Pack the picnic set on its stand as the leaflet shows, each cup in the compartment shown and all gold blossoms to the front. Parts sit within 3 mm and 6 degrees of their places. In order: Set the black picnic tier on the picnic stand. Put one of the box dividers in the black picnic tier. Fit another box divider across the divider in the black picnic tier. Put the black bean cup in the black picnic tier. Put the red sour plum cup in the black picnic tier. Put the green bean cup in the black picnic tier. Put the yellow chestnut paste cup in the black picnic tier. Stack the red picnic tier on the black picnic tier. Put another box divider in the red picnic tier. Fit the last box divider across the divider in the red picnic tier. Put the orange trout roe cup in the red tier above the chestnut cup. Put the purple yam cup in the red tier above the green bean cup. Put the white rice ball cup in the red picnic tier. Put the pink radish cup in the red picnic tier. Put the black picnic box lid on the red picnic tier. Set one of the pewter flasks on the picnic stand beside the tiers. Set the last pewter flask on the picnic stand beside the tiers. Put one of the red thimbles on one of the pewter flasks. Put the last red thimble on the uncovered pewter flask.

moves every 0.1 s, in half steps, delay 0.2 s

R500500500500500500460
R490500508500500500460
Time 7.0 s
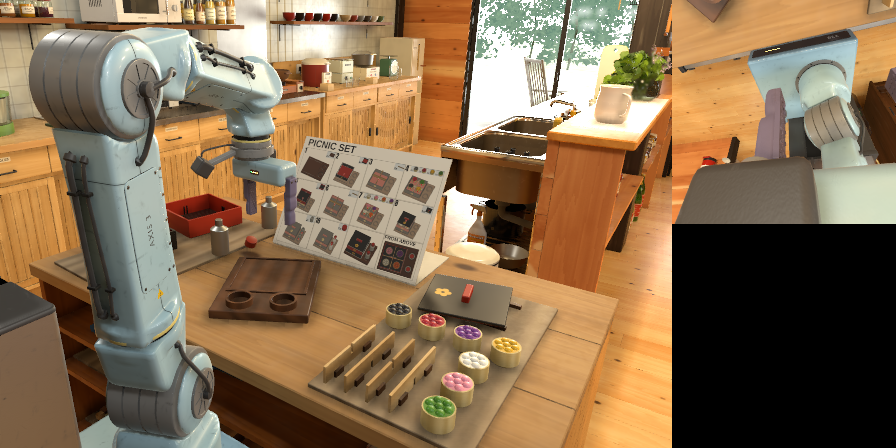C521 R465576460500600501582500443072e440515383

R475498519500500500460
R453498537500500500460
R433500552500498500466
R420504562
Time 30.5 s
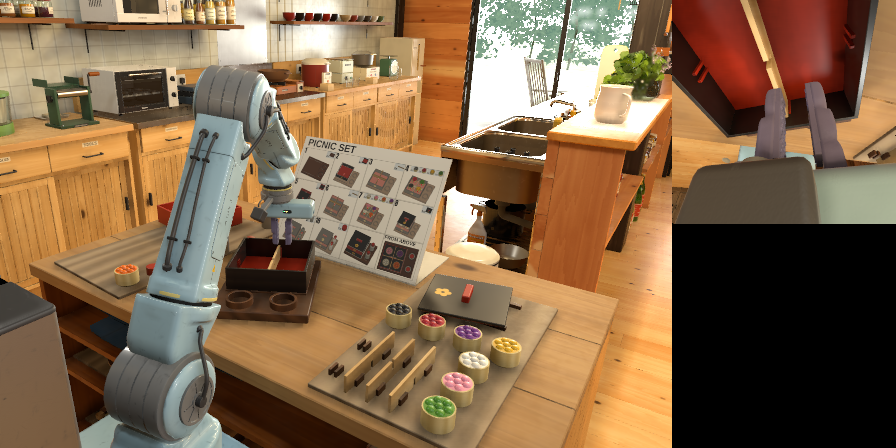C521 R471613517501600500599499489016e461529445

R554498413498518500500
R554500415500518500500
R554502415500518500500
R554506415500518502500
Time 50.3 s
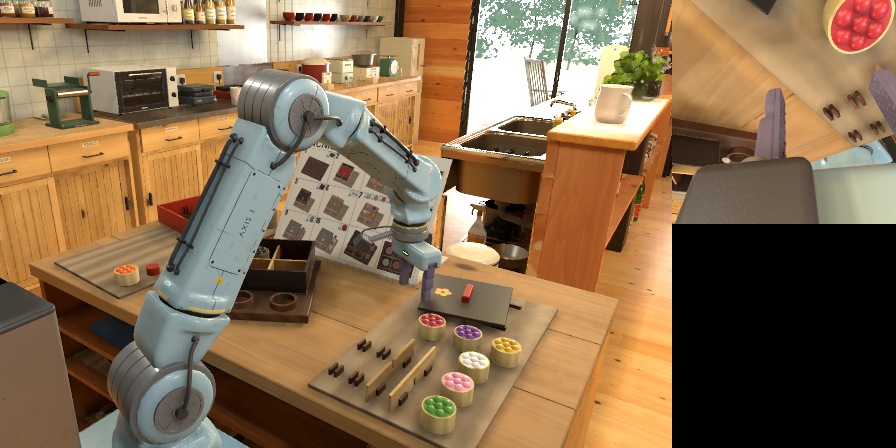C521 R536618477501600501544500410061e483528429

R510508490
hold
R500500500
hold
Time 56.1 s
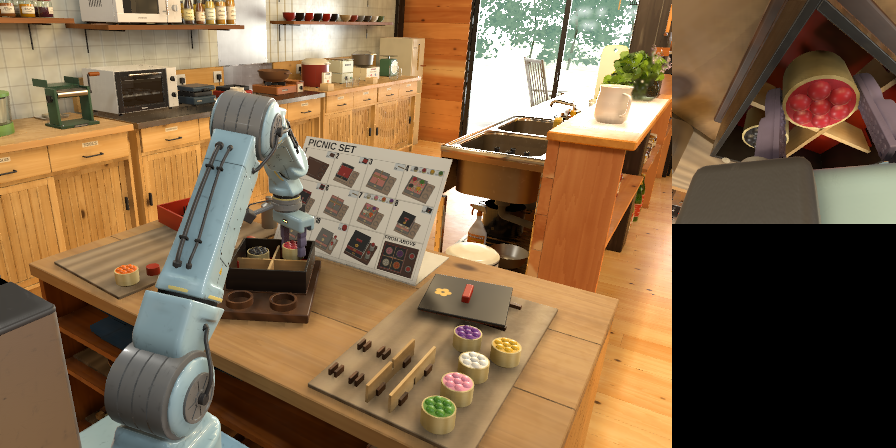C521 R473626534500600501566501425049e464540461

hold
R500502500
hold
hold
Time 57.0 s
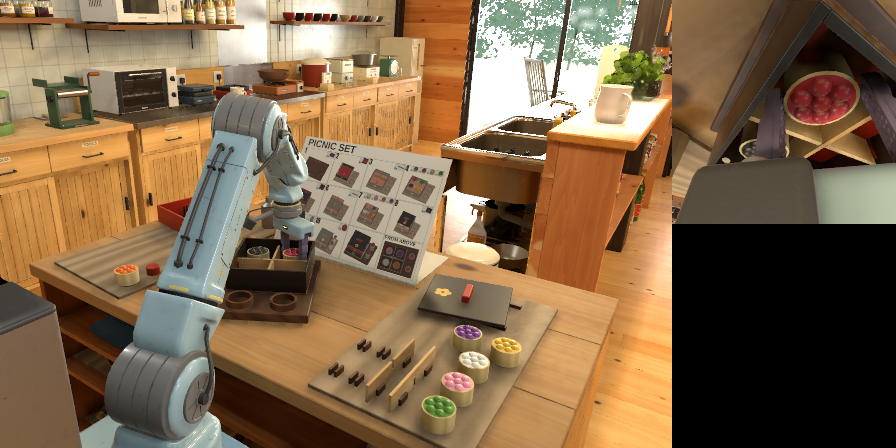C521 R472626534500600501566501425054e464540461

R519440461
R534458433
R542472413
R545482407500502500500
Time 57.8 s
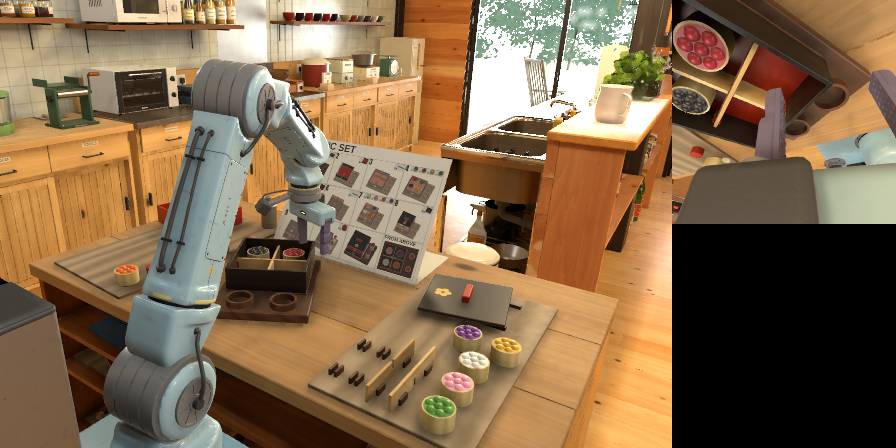C521 R485610508501600502565501424061e463526439

R545498405
R545500407500502500500
R547502405
R547502407498504500500
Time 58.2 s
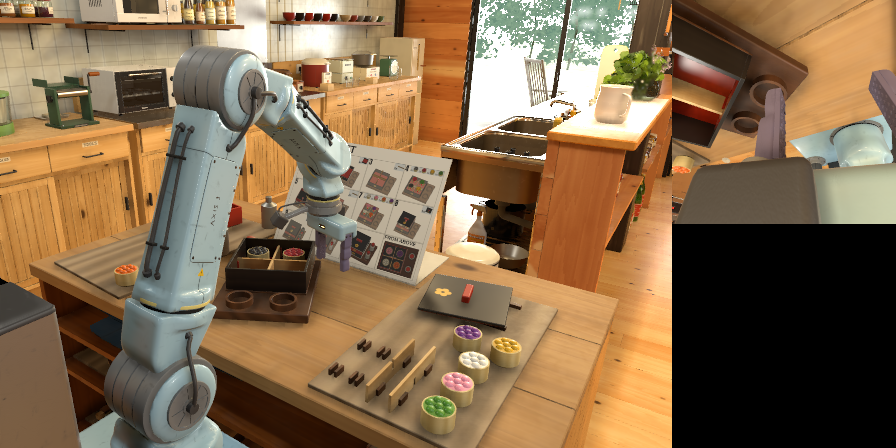C521 R496609487501600501564500423061e462520425

R547504407
R547506405500502500500
R545506407500502500500
R545506407500502500500
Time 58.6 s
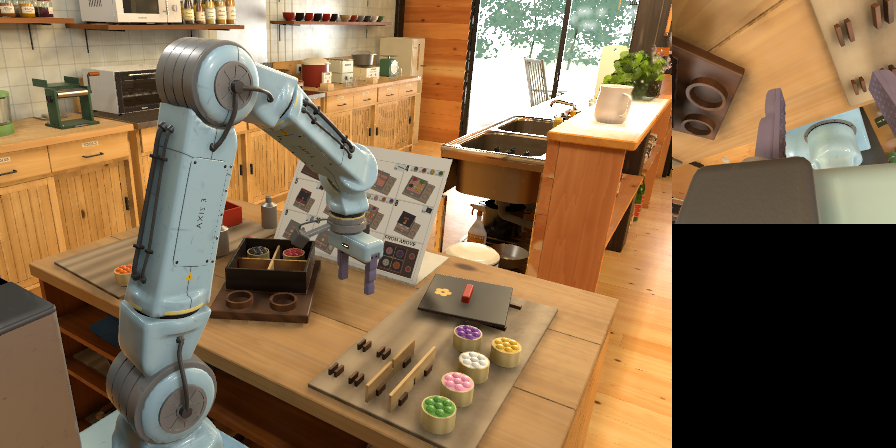C521 R506610467501600501562500421061e460517415

R545508407500504500500
R547510405
R547512409498502500500
R545514409498502500500
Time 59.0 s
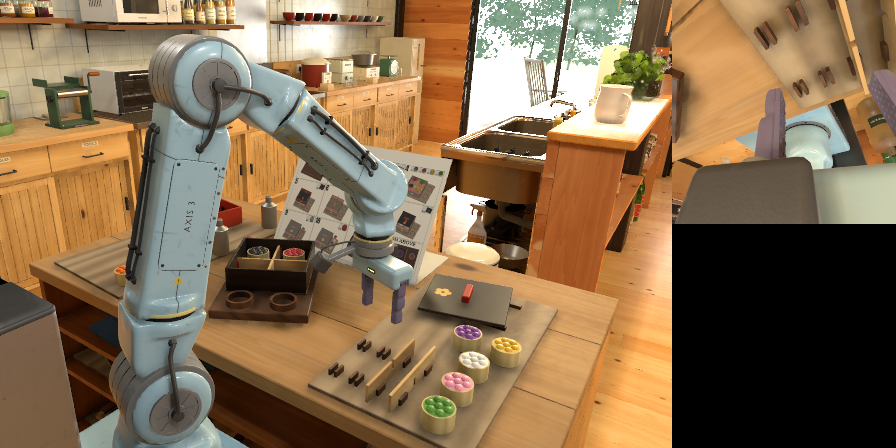C521 R516612446500600501560501420061e459516409

R545516409500502500500
R544518411500502500500
R540522417
R534524429500502500500
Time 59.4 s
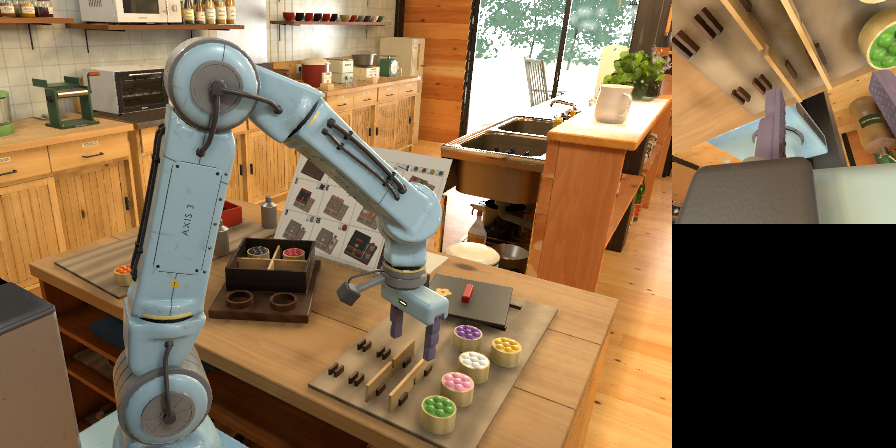C521 R527615425500600501559500419061e463517406

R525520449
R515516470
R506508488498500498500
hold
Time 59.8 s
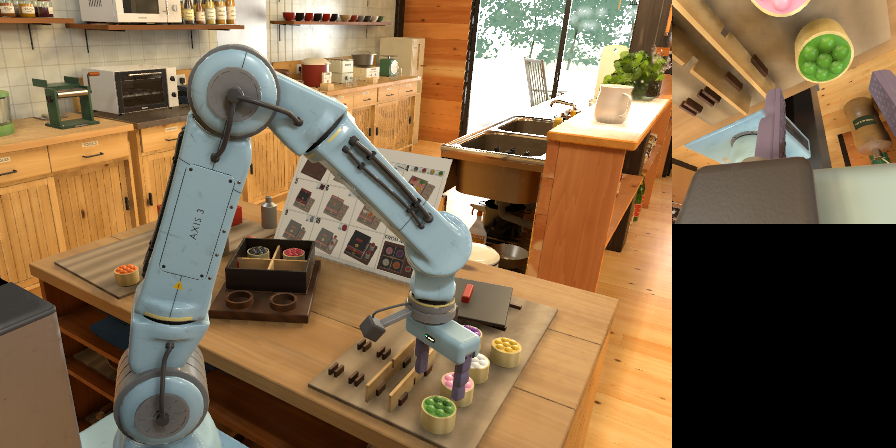C521 R534620412500600501558501419061e470518404

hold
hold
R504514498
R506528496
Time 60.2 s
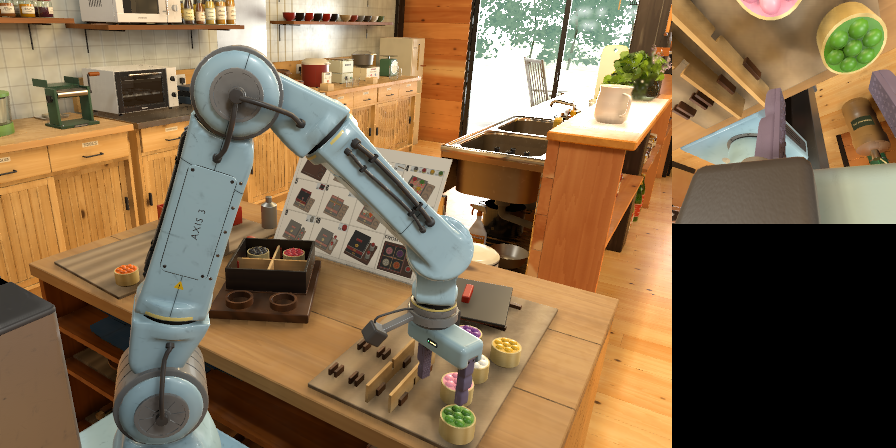C521 R534621411501600500558500419061e471519404

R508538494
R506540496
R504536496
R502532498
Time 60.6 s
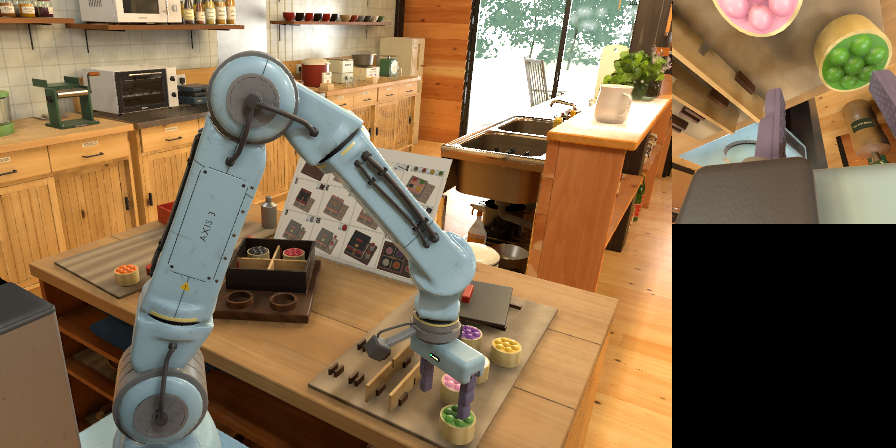C521 R536627410501600500558500419061e475520405

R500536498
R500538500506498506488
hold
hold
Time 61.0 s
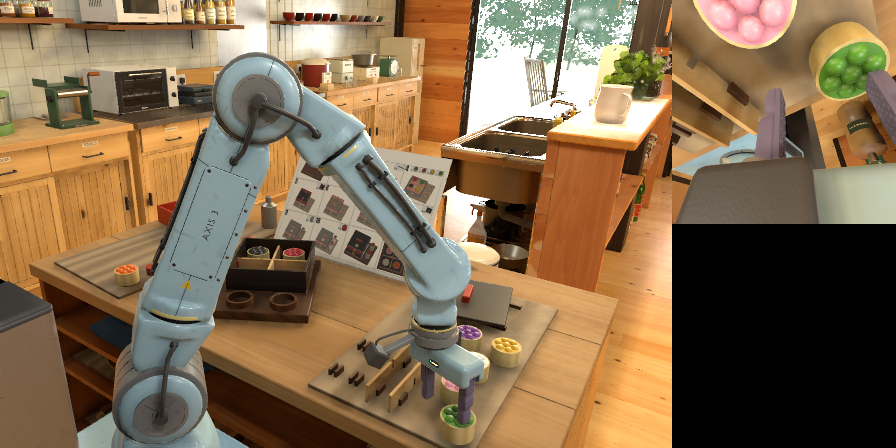C521 R536629409505600496558494418058e477521407

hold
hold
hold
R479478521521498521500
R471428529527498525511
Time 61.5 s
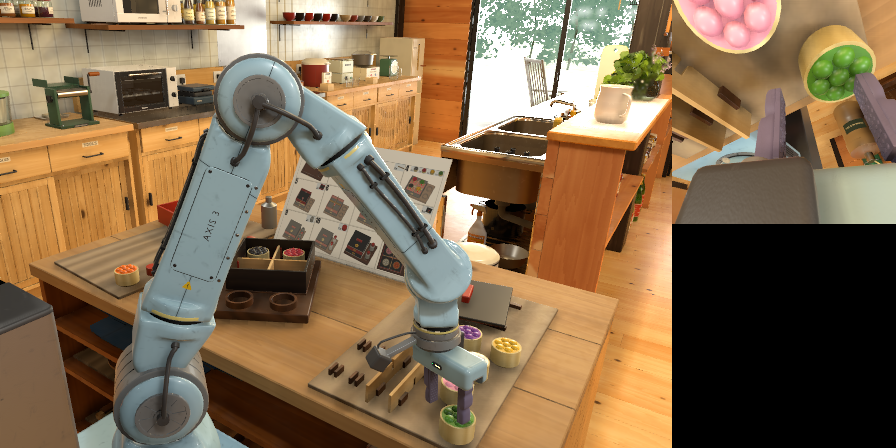C521 R537629408507600494557491418050e477521407

R488422508518500512500
R504448498
R516476490
R518486489
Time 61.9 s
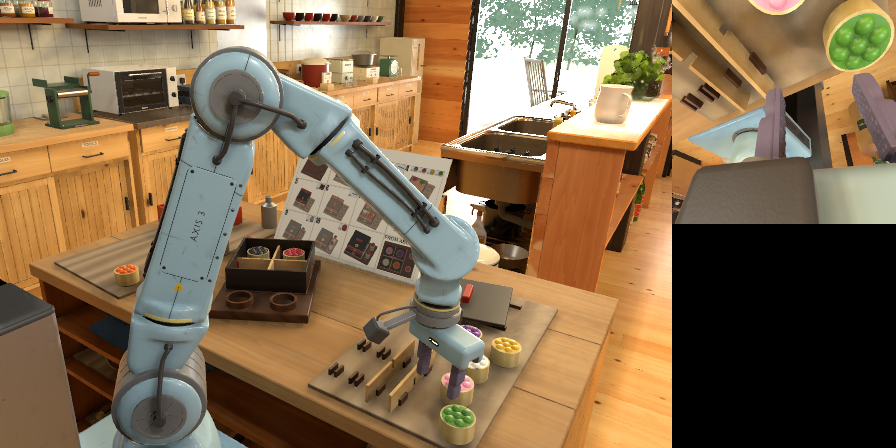C521 R534618411496600505558506419054e470519403

R512494492
hold
R500500500
hold
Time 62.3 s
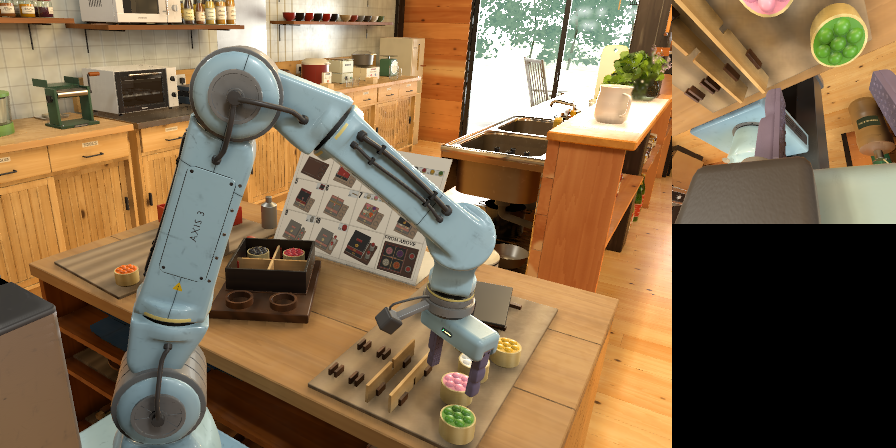C521 R537614409495600506558508419061e471519402

R502500500
R504500496
R508504492498500498500
R512522488494500496500
R514538486490500492500
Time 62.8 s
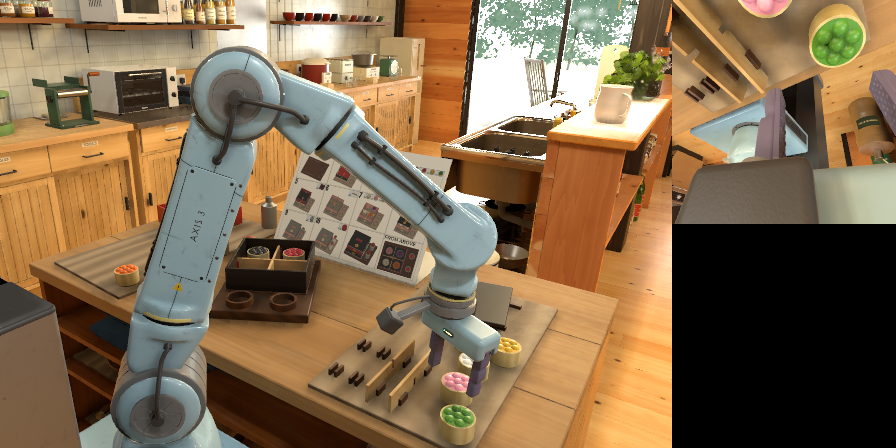C521 R537614409495600506558508419061e472519402

R512538490492502492500
R506526494494502496500
R502514498
hold
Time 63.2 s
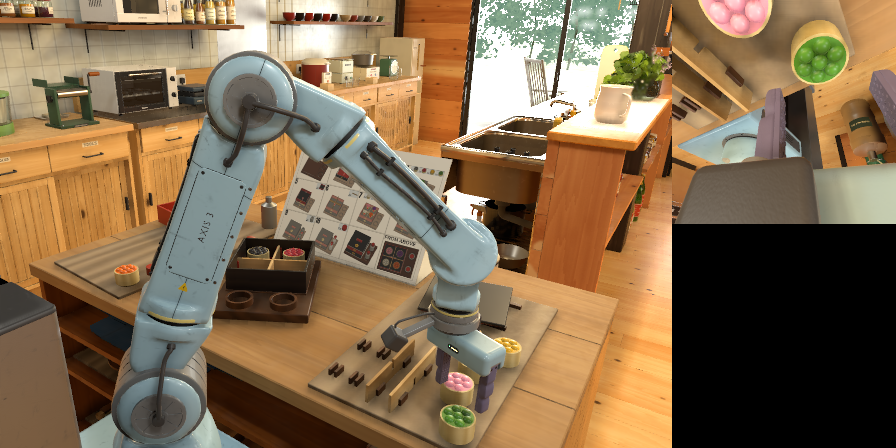C521 R540620406500600501558501419061e475520403

hold
hold
R500520498
R500538498
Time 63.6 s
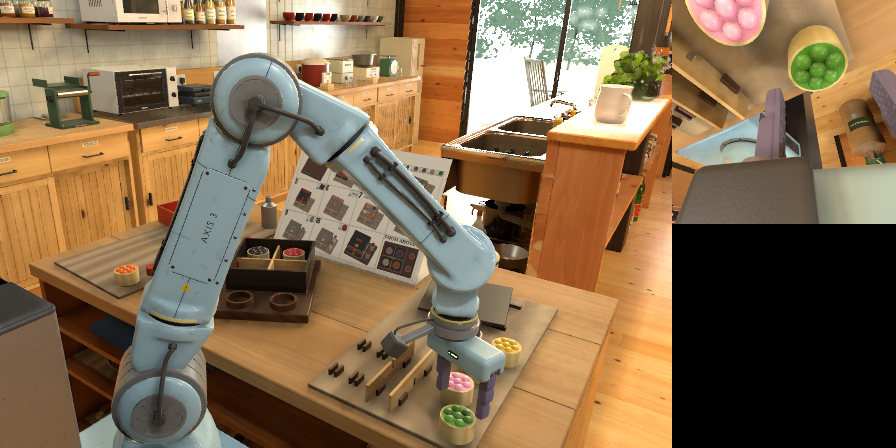C521 R540622406500600500558500418061e476521404

R502544498
R502538498
R502530496
R502518496
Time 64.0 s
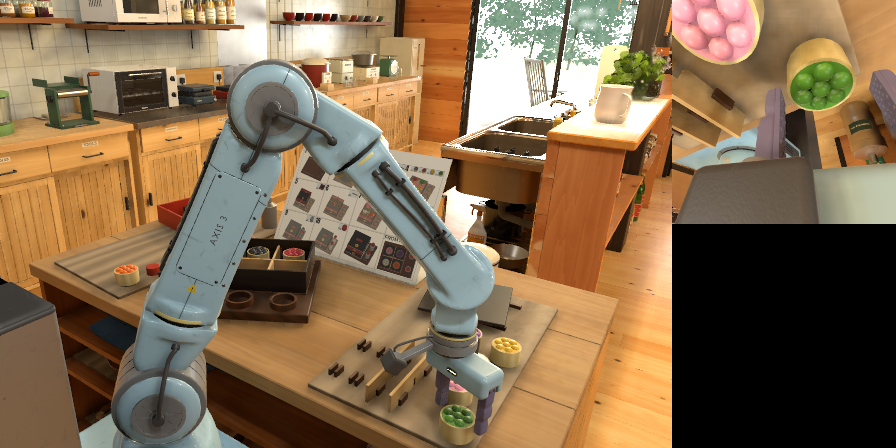C521 R541630406500600500558500418061e481522405

R500508498
R500502500
hold
R500500500500500498485
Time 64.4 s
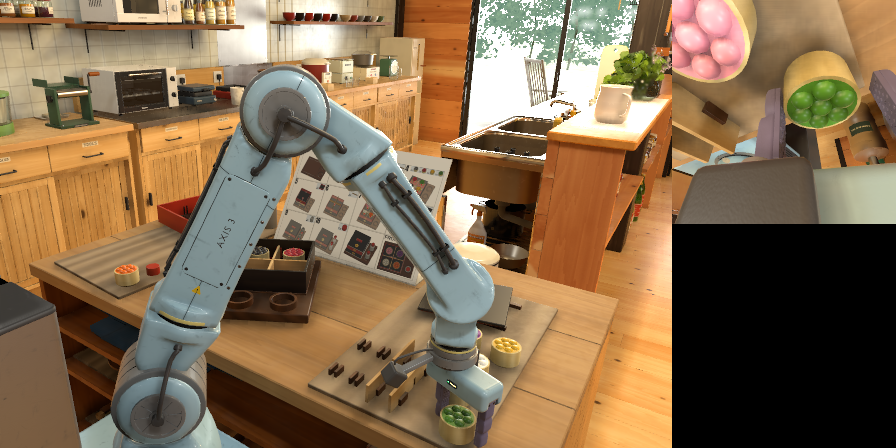C521 R541633405500600500558500418061e484524405

hold
hold
hold
hold
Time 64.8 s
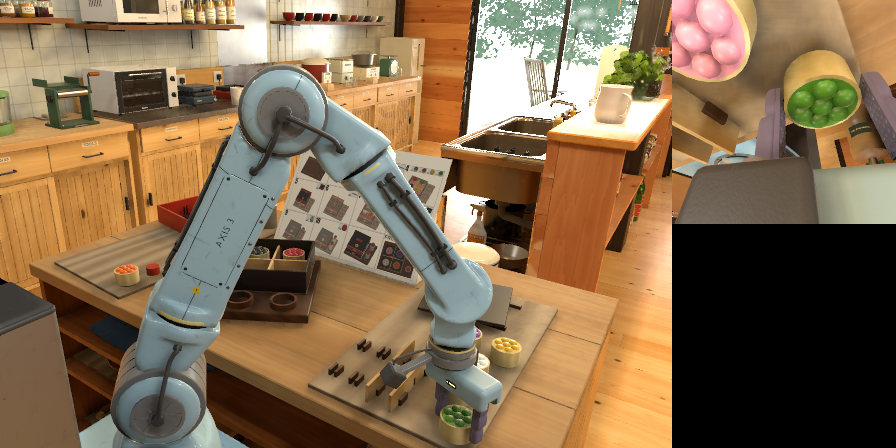C521 R541633405501600500558499418049e484524405

hold
R500484502
R498464506
R487444522
R475434541
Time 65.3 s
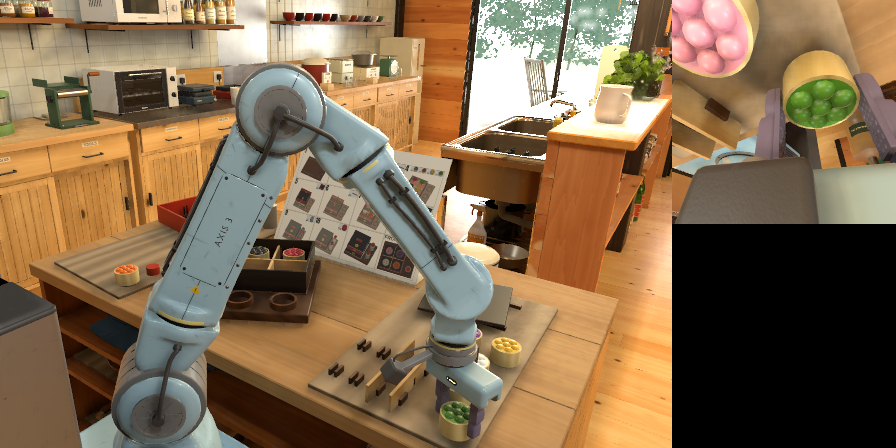C521 R541629406501600500558499418049e481522405

R460438559500498500500
R454450571
R450462579500498502500
R448468583500496502500
